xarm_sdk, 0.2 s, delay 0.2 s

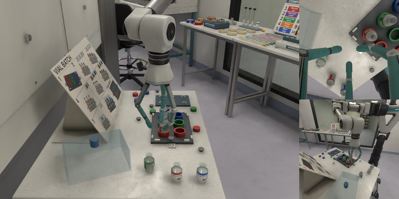R 469 -276 95, 0 0 -100, -100 8 0, 39, tips 0 -26 199, 22 13 199, -22 13 200. Base. Camera 709 395 536, -27 -85 -45, -95 31 -1
arm.set_servo_cartesian([468.7, -276.1, 95.4, -179.9, 0.1, -94.6])
arm.set_gripper_position(187)
arm.move_thumb(0.0, -25.5, 199.0)
arm.move_index(22.5, 12.7, 199.4)
arm.move_middle(-22.3, 12.8, 199.6)
base.move(0.0, 0.0, 0.0)

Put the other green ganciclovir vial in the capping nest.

arm.set_servo_cartesian([526.6, -187.9, 82.5, -180.1, 0.0, -94.5])
arm.move_thumb(0.0, -25.4, 198.9)
arm.move_index(21.9, 12.0, 199.3)
arm.move_middle(-22.4, 12.9, 199.5)
base.move(0.1, -0.1, 0.0)
